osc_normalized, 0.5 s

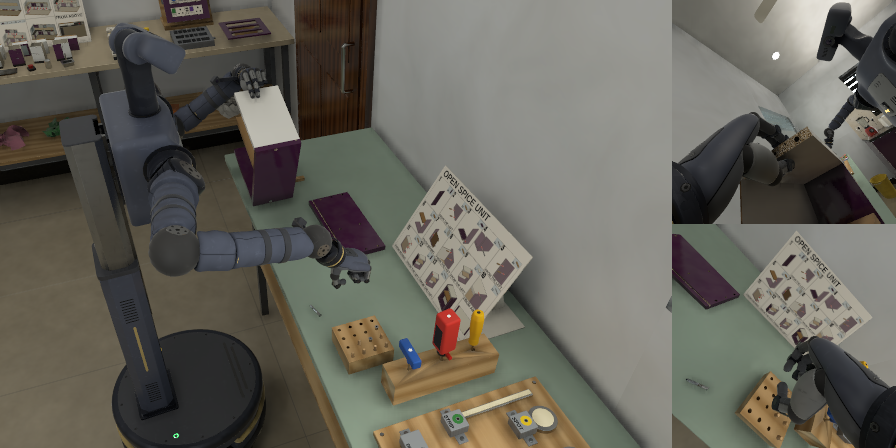R 408 -474 1038, 0 0 -100, 98 19 0, 8, tips 17 30 106, 18 64 108, 6 43 74, -10 41 66, -21 39 60. L 395 230 1210, -4 -93 -37, 2 37 -93, 9, tips 15 -34 124, 23 -58 125, 6 -58 125, -10 -43 56, -22 -42 51. Base. Camera -46 -1445 2086, 31 72 -63, 92 -39 1

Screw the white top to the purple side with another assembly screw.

[-0.194, 0.315, -0.467, -0.009, -0.005, 0.148, 0.82, 0.000, 0.000, 0.000, 0.000, 0.000, 0.000, 0.000, 0.000, 0.000, 0.000, 0.000, 0.000, 0.000, 0.000, 0.000, 0.000, 0.000, 0.000, 0.000, 0.000, 0.000, 1.00, 0.000, 0.000, 0.000, 0.000, 0.000, 0.000, 0.000, 0.000, 0.000, 0.000, 0.000, 0.000, 0.000, 0.000, 0.000, 0.000, 0.000, 0.000]
